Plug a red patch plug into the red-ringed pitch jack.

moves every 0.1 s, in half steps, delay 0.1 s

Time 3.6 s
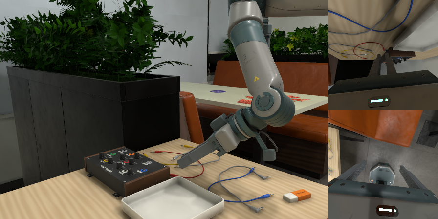C512 R595520537500600500571500570128e672443573 L506572415430561538454503411017e555467445

L498514502497498503500
hold
hold
hold
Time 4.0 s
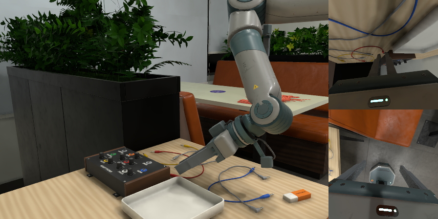C512 R595520537500600500571500571128e672443573 L505575415429560536455500411017e556472448

hold
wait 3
L504494499
hold
L504494499
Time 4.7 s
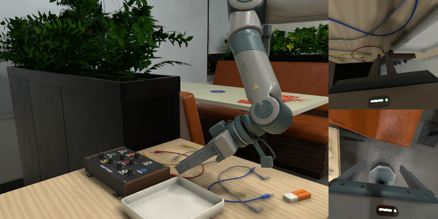C512 R595520537500600500571500570128e672443573 L505575415429560536455500411017e556472448

hold
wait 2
L500500500
L498504502
L495508503
